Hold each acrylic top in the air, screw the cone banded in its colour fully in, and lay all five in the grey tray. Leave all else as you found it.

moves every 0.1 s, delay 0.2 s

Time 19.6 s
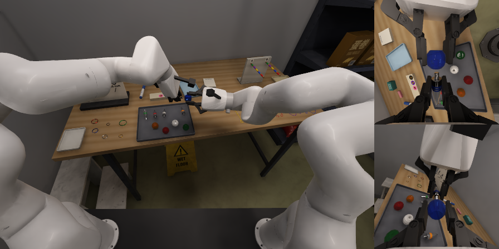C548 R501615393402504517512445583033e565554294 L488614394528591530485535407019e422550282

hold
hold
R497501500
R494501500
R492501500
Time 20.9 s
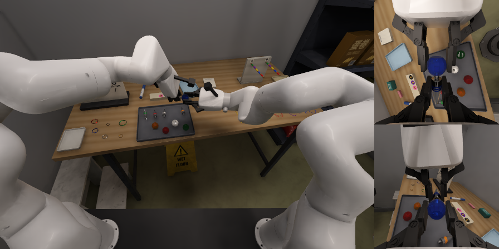C548 R498615393402504517517483597033e565554294 L488614395528591530486534407019e422550283

R499500499433502511500
R499500499434502512500
R498501500434502512500
R499501500435502511500
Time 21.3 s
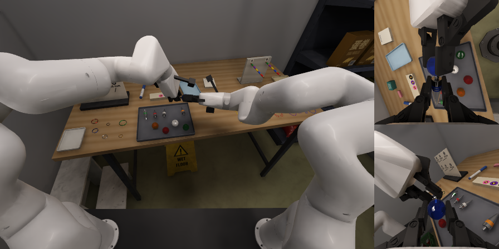C548 R498615393402504518516566573033e565554294 L488614394528591530486534407019e422550283

R499500500434502511500e498501500
R499500499434502511500
R499500499433502512500
R499501500434502512500
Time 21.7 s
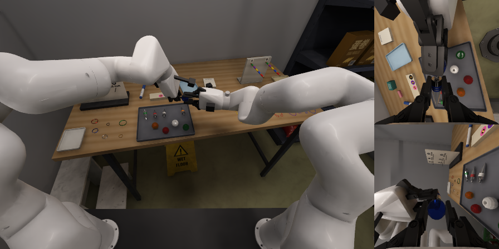C548 R498615393402503518503600495033e566554294 L488614395527591530486534407019e422550283

R499500500435502511500
R499500500435502511500
R499500499434502511500
R499500500434502512500
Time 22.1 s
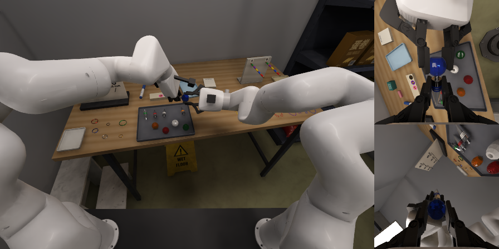C548 R498615393402504517488559420033e566554294 L488614394528591529485534407019e422550283

R499500500434502512500e498501501
R500500500434502511500e498501500
R500500499435502511500e499500499
R501500500434502511500
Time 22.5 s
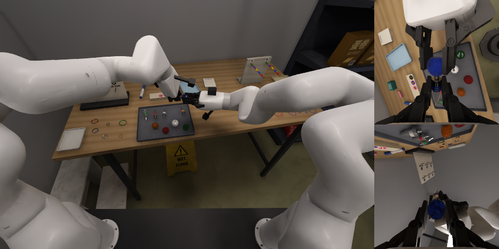C548 R498615393402503517483474405033e567554295 L488614394528592529485534407019e422550282

R501501500434503511500
R502500500434503511500
R502500499434503511500
R502500500435503511500
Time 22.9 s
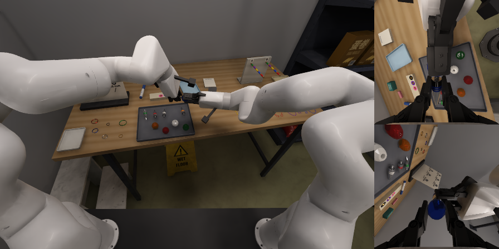C548 R499615393401504517490409461033e567554295 L488614394528591529485534407019e422550282

R502501500438502511500
R502501500458501507500
R502501500481501503500
L498499501500500500500
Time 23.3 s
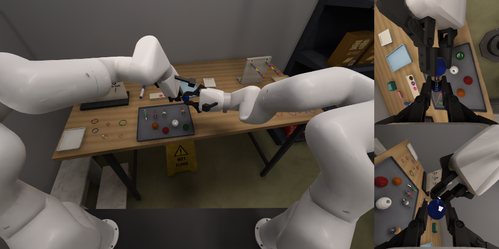C548 R499615393402503517504409542033e568554295 L489614394528591529485534407019e422550283

R501501500500500500500
hold
hold
hold
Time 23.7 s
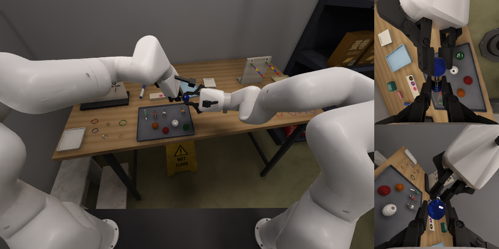C548 R499615393402503517506413549033e569554295 L489614394528591529485534407019e422550283

L498500501500500500511
hold
hold
hold
R499498501511500498500 L500501500496501496500
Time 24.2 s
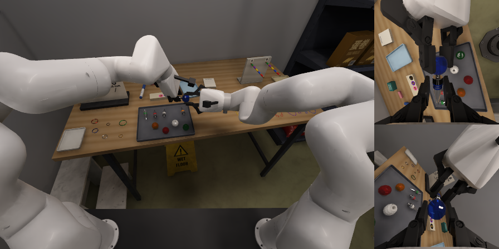C548 R499616393402504517505413550033e569554295 L488613395528591529485534407030e422550283

R497499501530499495500 L499501501490504489500
R496499501546498493500e495501500 L497501503483506480500
R498501500552498491500e494501500 L496502503479507473500
R500500500553498491500 L498502502475507468500
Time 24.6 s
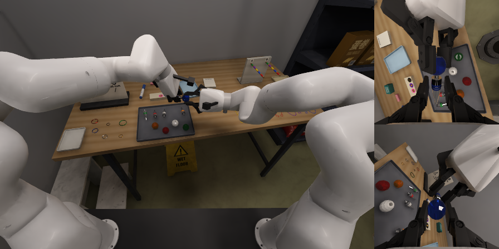C548 R499615393402504517503406535033e569554295 L488614394534591524485530406030e423550284

R501499500553498491500 L498501502471505465500
R499499500554498491500 L498501503466501463500e506521552
R500499500554498492500 L497502502461497462500
R500500500553498492500 L498502502455493464500
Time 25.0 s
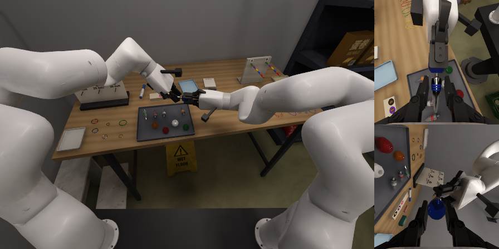C548 R498616393402504517491406467033e567554295 L487614395566575494484506401030e425553295

R501501501553498491500 L499502501449489468500
R499500500553498491500 L498503501445485476500
R500499500553498491500 L498501500442483483500
R500499500554498491500 L499501500439485493500
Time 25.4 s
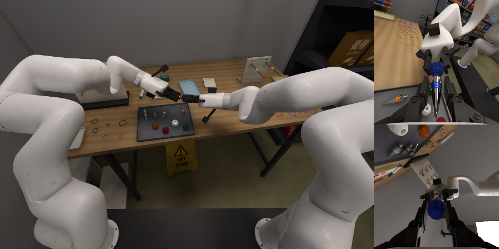C548 R498616393401503517484453413033e567554295 L487615395592527472485458411030e424563313

R501500500554499491500e497500498 L500502499437491502500
R500500500553499491500 L500500500438498507500
R499501499552498491500 L500500500439501509500
R500500501553498491500 L500501500438502510500e503500500
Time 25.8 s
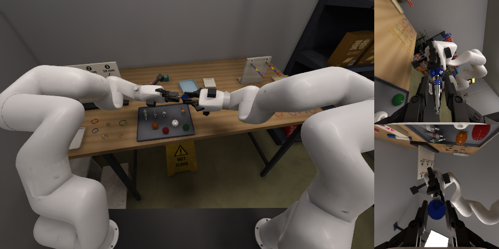C548 R498615393401503517484524404033e567554295 L486616396598498482492407465030e422564315

R500499500554498491500 L500500499439502511500
R500500500554498491500 L500499500439502511500
R500500499553498491500 L500500500439502510500
R500500500553498491500 L500500500439502510500
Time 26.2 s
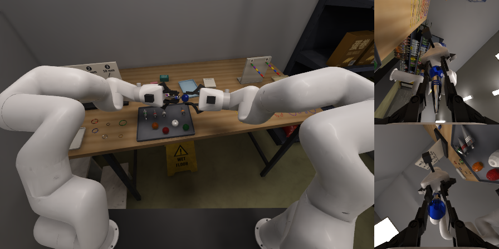C548 R498615393402504517493582444033e566554295 L486616395598497483505411545030e422564315

R500499500553498491500e496501499 L500500500439502510500
R500500500553498491500 L499500501439502511500
R500500500554498491500 L500500500438502510500
R500500500554498492500 L501500500438502510500
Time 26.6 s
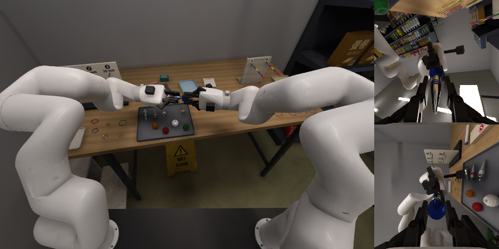C548 R498615393402504517506599511033e566554294 L486616396599497483515472595030e422564315

R500500500553498492500 L500500499439502510500
R500500500553498491500 L500500500438503511500e503501500
R501500500553498491500 L500500500439503510500e504501501
R500500500553498491500 L501501500439502510500
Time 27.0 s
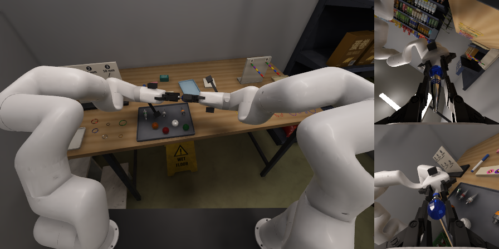C548 R498616393401503517515566574033e565554294 L486616396599496484516553583030e422564315

R499499500554498491500 L500500500438502510500
R499500500554498491500e496501499 L500499500438502511500
R500499500554498491500e495501499 L500500500438503511500
R500500500542499493500 L500500500451502508500
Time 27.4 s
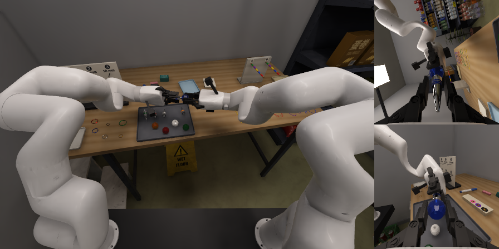C548 R498616393401504517517500599033e565554294 L486616396599496483506598517030e422564315

R500499500524499497500 L500500500472501504500
R501500500508500499500 L500500500
R500500500
hold
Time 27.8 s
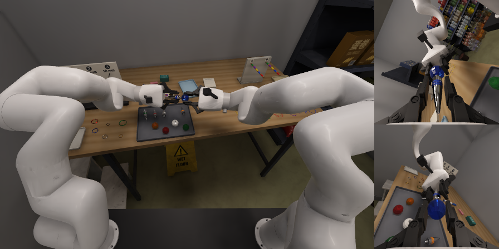C548 R498615393402504517513448584033e563555294 L486616396598496483496590456030e422564315

L500500500501500500470
L500500500
hold
hold
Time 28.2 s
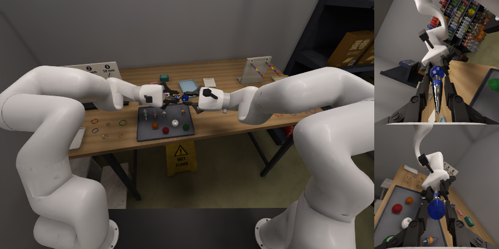C548 R498616393402503517512445583033e563554294 L487616396598496483495588453030e422564315

R500501500496500501500 L500500500504500500500
R500501500476501504500 L500500500524499496500
R500500500453501508500 L500500500547498492500
R500500499438502510500 L500499500562498489500
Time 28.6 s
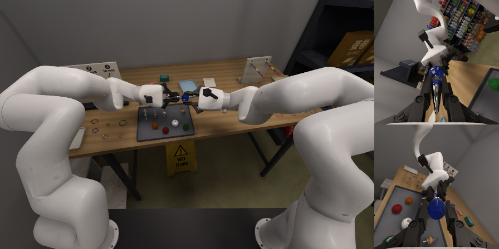C548 R498615393402503517513446583033e563554294 L487616395598496483495589455019e422564315

R500500500435502510500 L500499500566498489500
R500500499434502511500 L500499500566498489500
R500501500433502511500e499500500 L500500501566497489500e503499499
R500500499433502511500e499500500 L500500500566497489500
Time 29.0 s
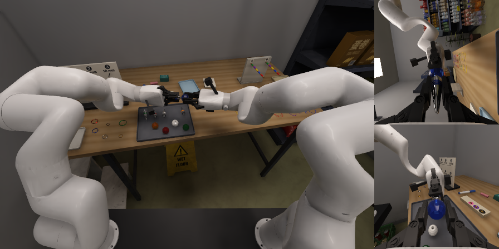C548 R498615393402503517518515597033e565554294 L487616395598496483508597524019e422564316

R500500499434502511500e499500500 L500500500566497489500
R500501499435502512500 L500500501566498489500
R500500499435502512500 L500499501566498489500
R500500499434502512500 L500500501566498488500
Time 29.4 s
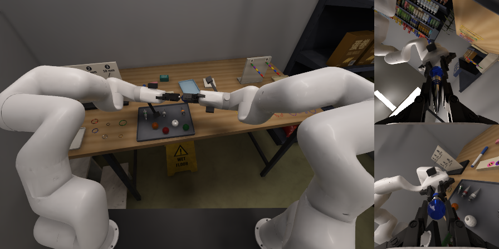C548 R498615393402504517512587548033e565554294 L487616395599497483516541590019e422564315

R500500499434501511500 L500500500566498488500
R500500499433501511500 L500500500566498488500
R499500500434501511500 L499499501566497489500
R500500499434502511500e499500500 L499499501566497489500e502500500
